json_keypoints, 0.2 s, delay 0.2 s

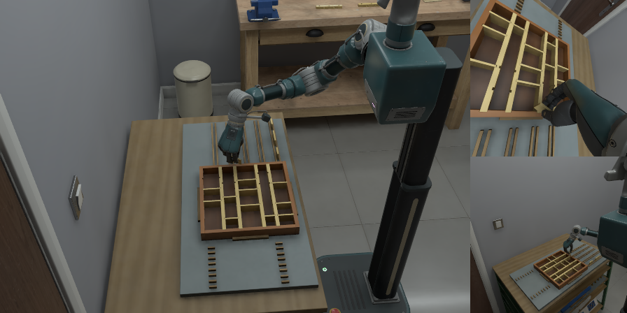R 513 -134 925, -3 -24 -97, 43 87 -23, 1, tips 15 39 125, 23 56 125, 6 54 126, -10 42 56, -22 42 51. Base. Camera 574 1251 2147, -3 -75 -66, -100 6 -2
{"arm": {"points": [517.1, -105.8, 1041.6, 509.0, -143.4, 927.5, 517.9, -125.3, 922.7], "thumb": [15.3, 39.1, 124.6], "index": [23.3, 55.6, 125.3], "middle": [6.0, 54.1, 126.0], "ring": [-9.9, 42.0, 56.0], "little": [-21.8, 41.6, 50.7]}, "base": [0.0, 0.0, 0.000]}

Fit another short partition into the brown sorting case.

{"arm": {"points": [534.7, -21.1, 1031.4, 540.5, -66.1, 919.9, 543.5, -47.2, 914.2], "thumb": [16.3, 57.2, 117.6], "index": [21.7, 47.6, 122.3], "middle": [5.0, 43.8, 121.0], "ring": [-10.0, 43.5, 55.3], "little": [-21.0, 40.8, 51.0]}}
